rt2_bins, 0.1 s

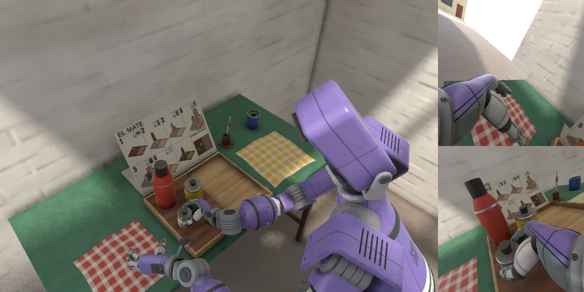R 592 10 76, 73 35 -59, 43 -90 0, 49, tips 16 15 124, 20 78 125, 4 79 125, -13 76 121. L 608 223 172, 61 -62 -50, -71 -70 1, 95, tips 15 8 124, 21 -102 126, 4 -102 126, -12 -102 122. Base. Camera 166 655 1154, 29 -67 -68, -91 -40 0

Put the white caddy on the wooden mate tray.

0 128 128 128 128 128 128 128 127 123 129 128 131 128 128 130 128 128 129 128 128 128 128 128 128 128 2 128 128 128 128 128 128 128 128 128 128 128 128 128 128 128
